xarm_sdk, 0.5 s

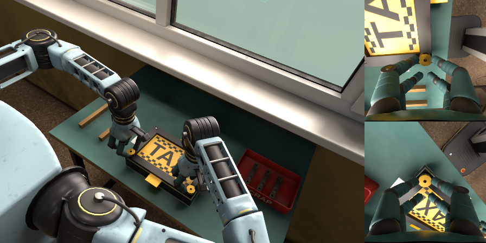R 360 -277 78, -1 0 -100, -71 71 0, 21, tips 18 -19 131, 19 18 131, -19 13 129, -19 -13 129. L 347 -51 78, 0 0 -100, -100 8 0, 21, tips 19 18 131, 19 -19 131, -19 -12 129, -19 12 129. Base. Camera -11 -420 731, 62 32 -72, 55 -83 10
right.set_servo_cartesian([360.4, -277.5, 78.0, 179.8, -0.2, -134.9])
right.set_gripper_position(159)
right.move_thumb(17.9, -18.8, 131.1)
right.move_index(18.6, 18.3, 131.1)
right.move_middle(-18.6, 13.5, 129.4)
right.move_ring(-18.6, -12.7, 129.5)
left.set_servo_cartesian([346.6, -51.4, 78.2, -179.9, 0.2, -94.5])
left.set_gripper_position(162)
left.move_thumb(19.0, 18.4, 130.7)
left.move_index(18.6, -19.0, 130.8)
left.move_middle(-18.6, -11.6, 128.6)
left.move_ring(-18.6, 11.7, 128.9)
base.move(0.0, 0.0, 0.0)

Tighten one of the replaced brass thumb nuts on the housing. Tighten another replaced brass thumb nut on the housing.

right.set_servo_cartesian([363.0, -298.9, 78.4, 180.0, -0.1, -207.4])
right.set_gripper_position(47)
right.move_thumb(18.6, -13.6, 130.2)
right.move_index(18.6, 13.4, 129.9)
right.move_middle(-18.6, 14.2, 129.9)
right.move_ring(-18.6, -13.4, 129.9)
left.set_servo_cartesian([362.7, -64.5, 77.8, -180.2, 0.0, -167.1])
left.set_gripper_position(38)
left.move_thumb(18.0, 11.2, 128.6)
left.move_index(19.6, -7.6, 127.3)
left.move_middle(-18.6, -7.3, 126.9)
left.move_ring(-18.6, 7.5, 127.1)
base.move(0.0, -0.1, 0.0)
